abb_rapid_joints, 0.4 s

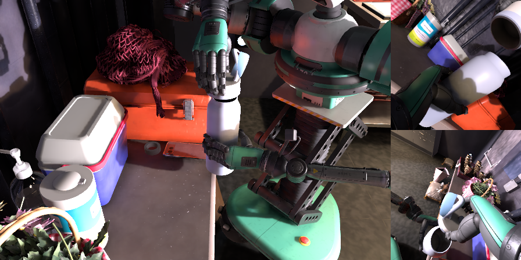R joints 115 44 -75 112 -87 73 -140, 472 -17 337, -9 14 -99, 82 58 1, 69, tips 15 9 125, 21 94 126, 4 93 125, -12 90 122, -28 91 108. L joints 48 52 -67 114 -2 14 144, 435 -44 149, -28 -96 1, -96 28 0, 81, tips 15 3 125, 20 -94 126, 3 -94 125, -13 -95 122, -29 -94 108. Torso joints 179. Camera 956 438 661, -54 -62 -58, -75 66 0
T_ROB_R: MoveAbsJ [115.2,43.6,-74.6,111.6,-86.8,73.4,-139.9], vmax, fine, tool0;
T_ROB_R: g_MoveTo 69.4;
T_ROB_R: Set_thumb [15.2,8.7,124.9];
T_ROB_R: Set_index [21.0,93.5,126.4];
T_ROB_R: Set_middle [4.1,92.6,125.3];
T_ROB_R: Set_ring [-12.4,89.8,121.6];
T_ROB_R: Set_little [-27.7,91.4,108.1];
T_ROB_L: MoveAbsJ [47.7,51.7,-67.5,113.8,-2.1,13.5,144.2], vmax, fine, tool0;
T_ROB_L: g_MoveTo 81.4;
T_ROB_L: Set_thumb [14.9,2.7,124.5];
T_ROB_L: Set_index [20.2,-93.8,125.5];
T_ROB_L: Set_middle [3.2,-93.6,125.3];
T_ROB_L: Set_ring [-13.1,-94.8,121.6];
T_ROB_L: Set_little [-28.7,-93.7,107.7];
Set_torso [179.3];

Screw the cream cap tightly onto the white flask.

T_ROB_R: MoveAbsJ [109.8,50.7,-70.7,116.1,-77.9,72.1,-157.0], vmax, fine, tool0;
T_ROB_R: g_MoveTo 54.3;
T_ROB_R: Set_thumb [17.3,50.1,115.1];
T_ROB_R: Set_index [19.8,73.9,126.8];
T_ROB_R: Set_middle [4.3,72.3,122.5];
T_ROB_R: Set_ring [-12.4,89.6,121.6];
T_ROB_L: MoveAbsJ [47.8,51.8,-67.4,114.1,-2.1,13.4,144.3], vmax, fine, tool0;
T_ROB_L: g_MoveTo 66.5;
T_ROB_L: Set_thumb [18.8,-46.3,119.5];
T_ROB_L: Set_index [20.0,-69.2,125.4];
T_ROB_L: Set_middle [4.1,-80.8,124.2];
T_ROB_L: Set_ring [-12.8,-87.5,122.5];
T_ROB_L: Set_little [-28.9,-92.1,108.4];
